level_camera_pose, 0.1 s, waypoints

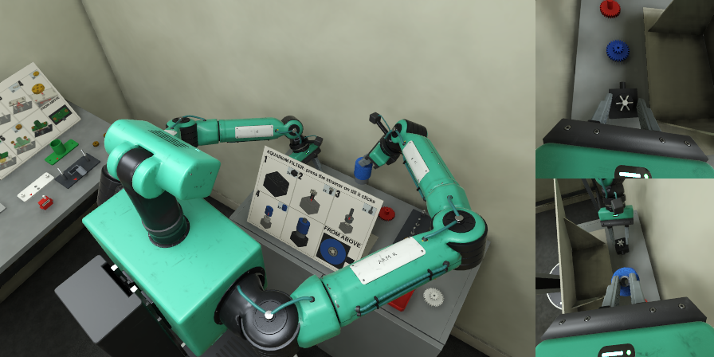R 225 1003 857, -42 84 33, 62 0 79, 18. L 79 1197 959, 38 84 -39, -71 -1 -71, 46. Base. Camera 1265, -6 78 62, 100 8 0
R556751464458584533562500579018 L520799490538584461429499429046 B500500500

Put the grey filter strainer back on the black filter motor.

R544756474458584534562500579000 L516794492538584461429499429046
